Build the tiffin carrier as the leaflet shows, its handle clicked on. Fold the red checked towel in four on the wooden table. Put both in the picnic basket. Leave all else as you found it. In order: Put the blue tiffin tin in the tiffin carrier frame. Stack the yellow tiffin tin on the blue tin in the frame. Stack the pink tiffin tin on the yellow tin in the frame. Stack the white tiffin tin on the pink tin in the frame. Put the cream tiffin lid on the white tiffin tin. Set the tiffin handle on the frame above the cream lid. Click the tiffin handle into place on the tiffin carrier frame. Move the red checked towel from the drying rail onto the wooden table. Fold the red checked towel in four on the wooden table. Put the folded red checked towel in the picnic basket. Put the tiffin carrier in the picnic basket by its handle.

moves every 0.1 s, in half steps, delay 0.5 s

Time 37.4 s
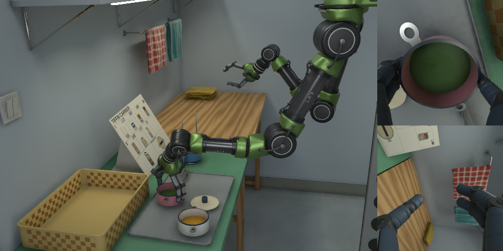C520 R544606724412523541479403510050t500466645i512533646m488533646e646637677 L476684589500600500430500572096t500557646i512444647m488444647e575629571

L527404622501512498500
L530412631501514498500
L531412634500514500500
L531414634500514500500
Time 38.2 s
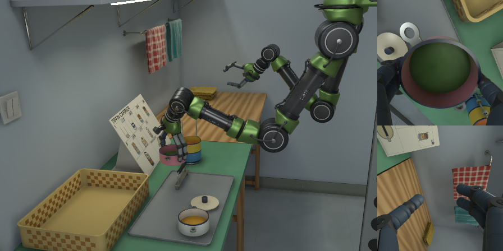C520 R544606724412523541479403510050t500466645i512533646m488533646e646637677 L480651609500600500436500577096t500557646i512444647m488444647e570626579

L534466650503514499500
L535482653500514500500
L533490652500514500500
L533496645500512500500
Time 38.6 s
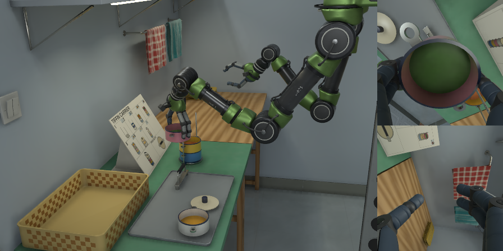C520 R544606724412523541479403510050t500466645i512533646m488533646e646637677 L485635635500600499443501582096t500557646i512444647m488444647e565620592

L527496624502510501500
L522498592502508501500
L515496557
L509498527
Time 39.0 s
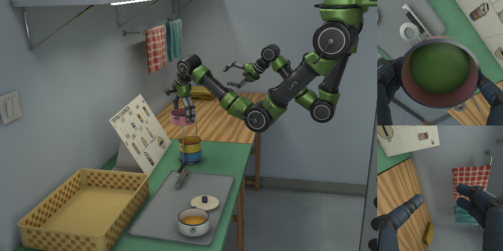C520 R544606724412523541479403510050t500466645i512533646m488533646e646637677 L491630661500600500451500587096t500557646i512444647m488444647e563614605

hold
L501498498
hold
hold
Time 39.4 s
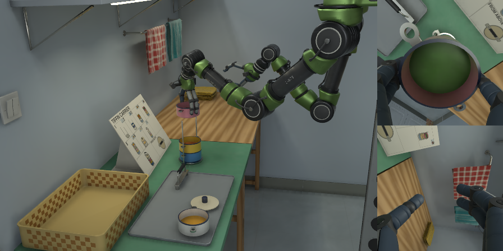C520 R544606724412523541479403510050t500466645i512533646m488533646e646637677 L495630680500600499455501590096t500557646i512444647m488444647e563609613

Lt500476500i500520500m500520500
L501500498
L501516498
L499536497
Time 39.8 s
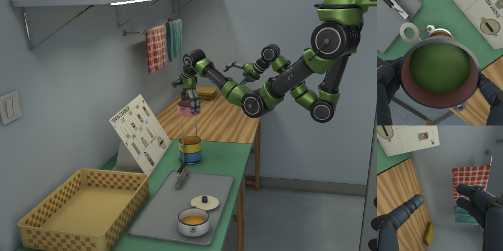C520 R544606724412523541479403510050t500466645i512533646m488533646e646637677 L496630684500600500456500590096t500557646i512444647m488444647e563608615

L500552496
L499556497500500500500
L501550498
L501546498
L503546499
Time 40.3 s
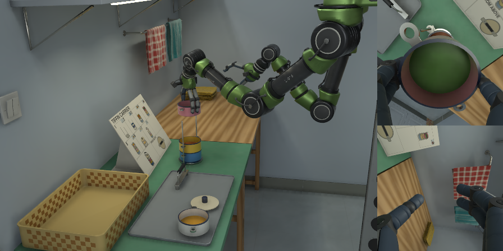C520 R544606724412523541479403510050t500466645i512533646m488533646e646637677 L496631684500600500456500590096t500556646i512443647m488443647e564609615

L504552498
L503570499
L502586497
L501582498
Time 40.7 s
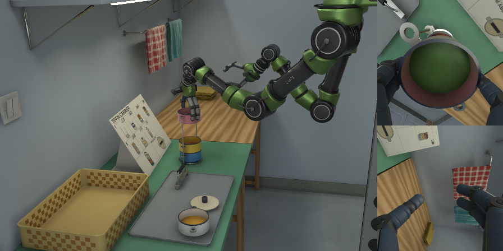C520 R544606724412523541479403510050t500466645i512533646m488533646e646637677 L495641683500600500456500590096t500556646i512443647m488443647e565611613

L501564498500500500500t500482501i500515501m500515501
L501542498t500494501i500505501m500505501
L502528497t500501500i500499500m500499500
L502514497t500502500i500498500m500498500
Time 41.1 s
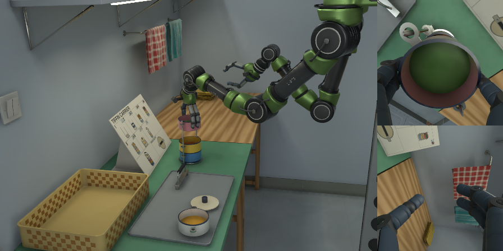C520 R544606724412523541479403510050t500466645i512533646m488533646e646637677 L496651684500600500456501590096t500556646i512443647m488443647e567613612

Lt500503500i500497500m500497500
Lt500504500i500496500m500496500
Lt500512500i500490500m500490500
Lt500510500i500492500m500492500
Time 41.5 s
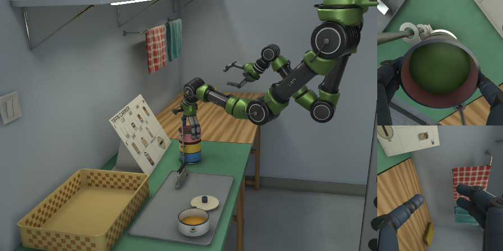C520 R544606724412523541479403510050t500466645i512533646m488533646e646637677 L495662684501600499456501590097t500557646i512443647m488442647e568614611

hold
L503496499
L503480499
L501460498
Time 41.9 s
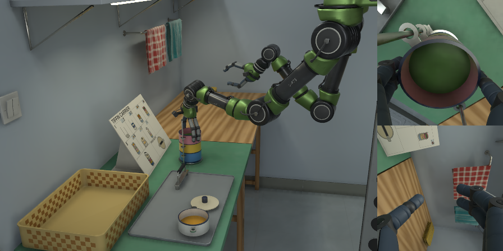C520 R544606724412523541479403510050t500466645i512533646m488533646e646637677 L495664683500600499456501590110t500563646i512437647m488436647e568614611

L501424498
L501396498
L501374498
L501372491t500501500i500499500m500499500
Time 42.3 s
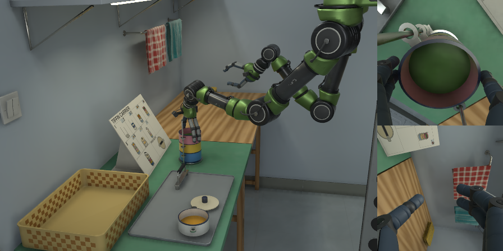C520 R544606724412523541479403510050t500466645i512533646m488533646e646637677 L496663684501600499456501590122t500570646i512431647m488431647e568614611

L502394456500496500500
L505426415500492500500
L504460375500488500500
L505484351500486500500
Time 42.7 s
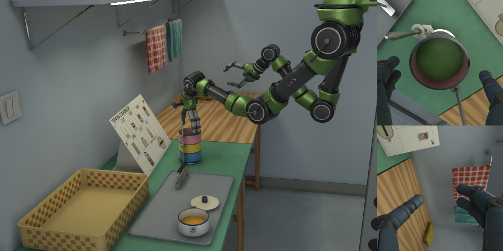C520 R544606724412523541479403510050t500466645i512533646m488533646e646637677 L495651684500600500456500590122t500570646i512431647m488431647e567613612

L505498340498486499500
L506506338498486499500
L507516341499486497500
L506528342498486499500
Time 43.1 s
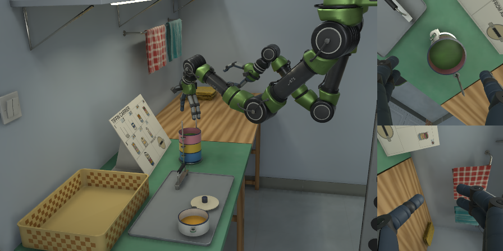C520 R544606724412523541479403510050t500466645i512533646m488533646e646637677 L496634676500600500454500589124t500571646i512430647m488430647e565612611

L507542345498486499500
L506550347500486500500
L506554350500484500500
L505556351500484500500
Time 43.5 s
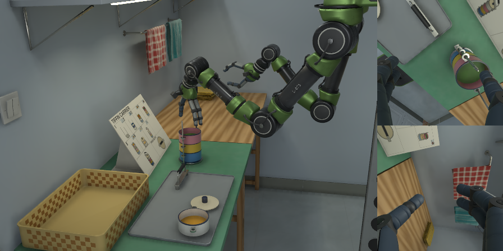C520 R544606724412523541479403510050t500466645i512533646m488533646e646637677 L496633649500600500447500585124t500571646i512430647m488430647e569621598

L505556351498486499500
L505556351498486499500
L507556352498486499500
L507556352499486502500
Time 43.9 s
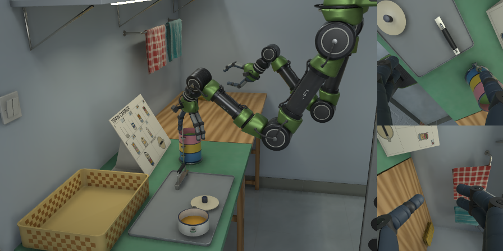C520 R544606724412523541479403510050t500466645i512533646m488533646e646637677 L496640623500600501440500580124t500571646i512430647m488430647e576628585

L507556352499486502500
L505556351499486502500
L507556352498484499500
L507556352498484499500
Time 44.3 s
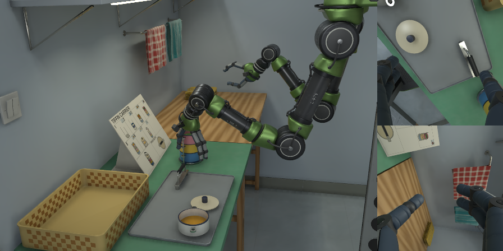C520 R544606724412523541479403510050t500466645i512533646m488533646e646637677 L497651594501600501432500573124t500571646i512430647m488430647e586633572

L506554357498486499500
L506548368499488502500
L505538396499490502500
L504526427499492502500
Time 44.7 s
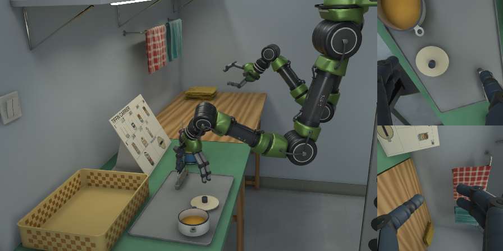C520 R544606724412523541479403510050t500466645i512533646m488533646e646637677 L497661569500600501426500568124t500571646i512430647m488430647e591635566

L503512459
hold
hold
hold
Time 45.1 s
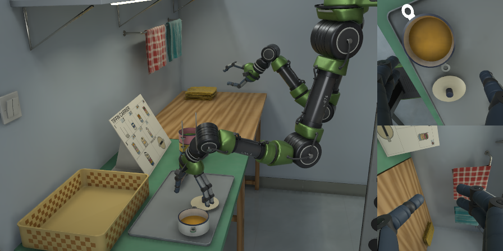C520 R544606724412523541479403510050t500466645i512533646m488533646e646637677 L498669548500600501422500562124t500571646i512430647m488430647e591635562

hold
hold
L503500502
L502500504
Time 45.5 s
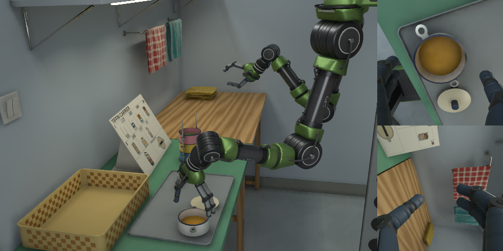C520 R544606724412523541479403510050t500466645i512533646m488533646e646637677 L498672540500600501420500560124t500571646i512430647m488430647e591635560

hold
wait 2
L503516499t500496500i500503500m500503500
L503536499t500497501i500502500m500502500
L503554499t500488503i500508502m500508502
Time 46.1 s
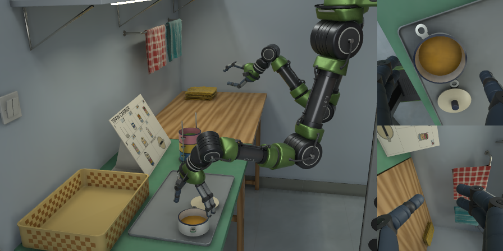C520 R544606724412523541479403510050t500466645i512533646m488533646e646637677 L498672541500600500420500560124t500571646i512430647m488430647e591635560

L503558499t500498500i500501500m500501500
L503556499t500490502i500508502m500508502
L503548499t500503498i500499499m500499499
L502530501t500494498i500507498m500507498
L502514501t500494498i500507498m500507498
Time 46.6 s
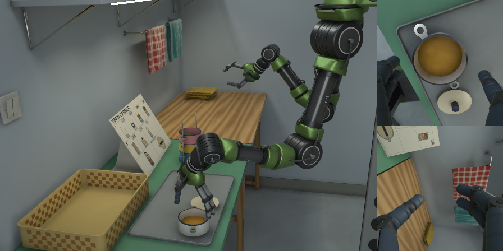C520 R544606724412523541479403510050t500466645i512533646m488533646e646637677 L498676541500600500420500560119t500568646i512433647m488432647e592635560

Li500508499m500508499
Lt500495501i500502501m500502501
Lt500486502i500509502m500509502
Lt500475501i500517502m500517502
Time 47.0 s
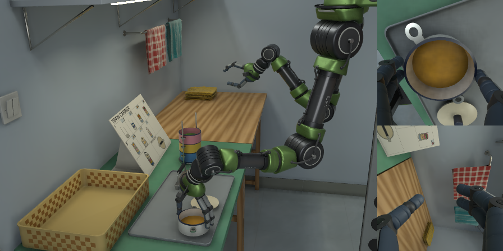C520 R544606724412523541479403510050t500466645i512533646m488533646e646637677 L498685541500600500420500560108t500562647i512437648m488437648e593635561

Lt500477501i500518502m500518502
L503496499t500475499i500522500m500522500
L503482499
L502460501
L502424504499500502500
L501394513
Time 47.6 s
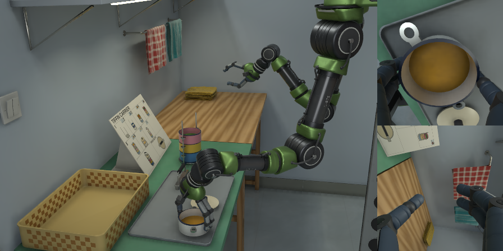C520 R544606724412523541479403510050t500466645i512533646m488533646e646637677 L498686541500600500420500560096t500555646i512442647m488442647e593635561

L501382536498504499500
L500386567498506499500
L501406603500510500500
L500426630500512500500
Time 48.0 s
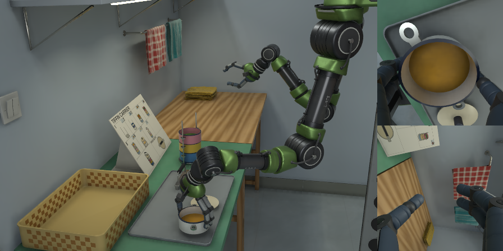C520 R544606724412523541479403510050t500466645i512533646m488533646e646637677 L498683541500600500420500560096t500556646i512443647m488443647e593635561

L500440645500514500500
L498446651500516500500
L498446651501516498500
L500448652503514499500
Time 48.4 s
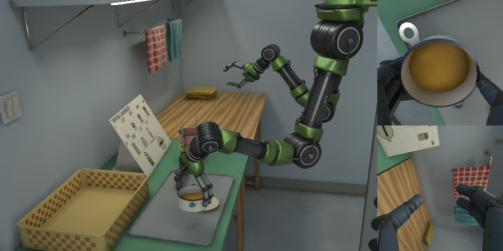C520 R544606724412523541479403510050t500466645i512533646m488533646e646637677 L498662550500600499422500562096t500556646i512443647m488443647e590635562

L500448652503514499500
L500448652502514501500
L500448652500516500500
L498448651500514500500
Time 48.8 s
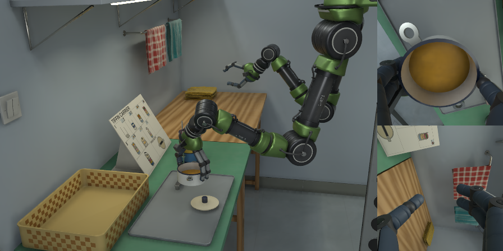C520 R544606724412523541479403510050t500466645i512533646m488533646e646637677 L497654572500600499427501568096t500556646i512443647m488443647e589635566

L498448651502514501500
L498448651502514501500
L500450652502516501500
L500454652501516498500
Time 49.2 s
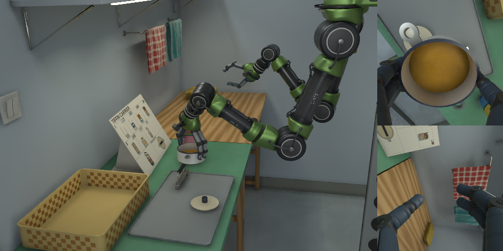C520 R544606724412523541479403510050t500466645i512533646m488533646e646637677 L497644601500600499434501575096t500556646i512443647m488443647e582632575

L499462654501514498500
L500472656502514501500
L500484656502514501500
L500492656502516501500
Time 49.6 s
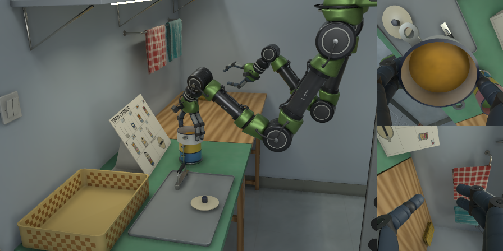C520 R544606724412523541479403510050t500466645i512533646m488533646e646637677 L496636627500600499440501580096t500556646i512443647m488443647e574627586

L499496649502514501500
L499498639502514501500
L501498610502510501500
L500498578502508501500
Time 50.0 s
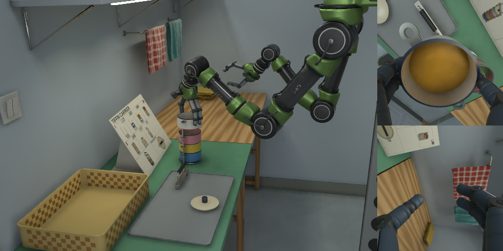C520 R544606724412523541479403510050t500466645i512533646m488533646e646637677 L496631654500600499448501585096t500556646i512443647m488443647e568620600

L500498540
hold
hold
hold
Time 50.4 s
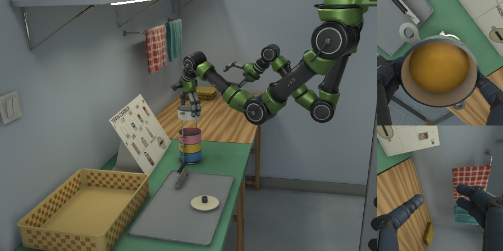C520 R544606724412523541479403510050t500466645i512533646m488533646e646637677 L496631679500600499455501589096t500556646i512443647m488443647e564610612

hold
L501498498
hold
L501506498
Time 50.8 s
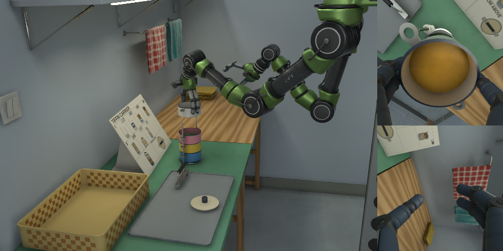C520 R544606724412523541479403510050t500466645i512533646m488533646e646637677 L496631684500600499456501590096t500556646i512443647m488443647e564608615

L500522496
L500538496503500499500
L500546496
L499546497
L499542497
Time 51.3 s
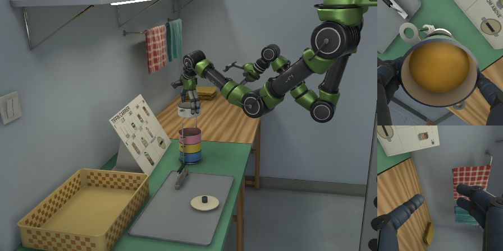C520 R544606724412523541479403510050t500466645i512533646m488533646e646637677 L496631684500600499456501590096t500556646i512443647m488443647e564608615

L501536498
L501530498
L501524498
L501520498
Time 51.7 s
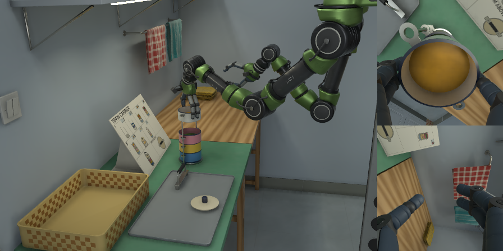C520 R544606724412523541479403510050t500466645i512533646m488533646e646637677 L495639684500600500456500590096t500556646i512443647m488443647e565610613

L502520497
L504518498
L504518498
L503518499
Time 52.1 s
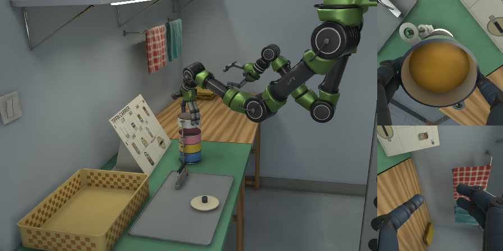C520 R544606724412523541479403510050t500466645i512533646m488533646e646637677 L495645684500600500456500590096t500556646i512443647m488443647e566612613

L501518498t500487501i500511501m500511501
L501518498t500501500i500500501m500500501
L501514498t500502500i500499500m500499500
Lt500503500i500498500m500498500
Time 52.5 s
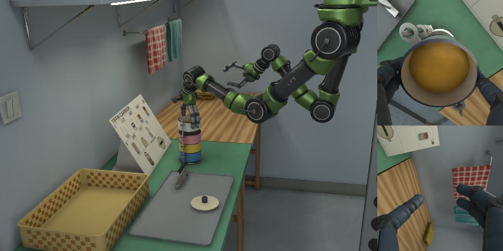C520 R544606724412523541479403510050t500466645i512533646m488533646e646637677 L495648684500600500456500590096t500556646i512443647m488443647e566613612

L501502498t500503500i500497500m500497500
Lt500509500i500492500m500492500
Lt500511500i500491500m500491500
hold
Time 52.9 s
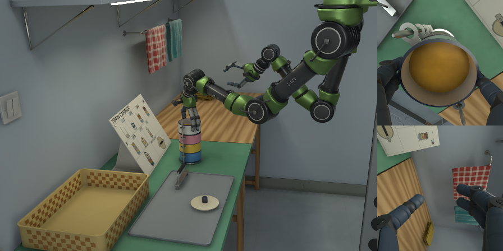C520 R544606724412523541479403510050t500466645i512533646m488533646e646637677 L495652684500600500456500590099t500558646i512441647m488441647e567613612

hold
hold
L502498497
hold
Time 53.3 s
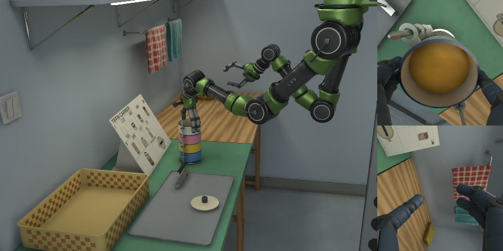C520 R544606724412523541479403510050t500466645i512533646m488533646e646637677 L495652684500600500456500590111t500564646i512435647m488435647e567613612

L500498496
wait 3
L503478499
L503452499
L502414497
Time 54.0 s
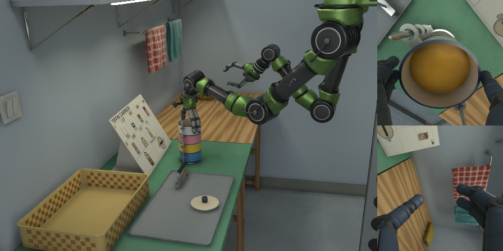C520 R544606724412523541479403510050t500466645i512533646m488533646e646637677 L495652683500600500456500590122t500570646i512431647m488431647e567613611

L503394488t500496500i500503500m500503500
L507404448t500488500i500511500m500511500
L515434403500502500500
L521468359t500489499i500510499m500510499
L523488339499504497500t500489499i500510499m500510499
